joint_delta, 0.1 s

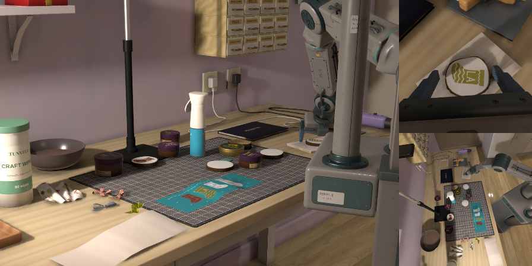R joints -49 67 -30 90 148 16 64, 685 308 27, 64 20 -75, 29 -96 0, 99. Torso joints 550. Camera -1199 56 516, 91 33 -25, 34 -94 1

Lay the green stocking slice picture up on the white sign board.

R494461513515484475503500
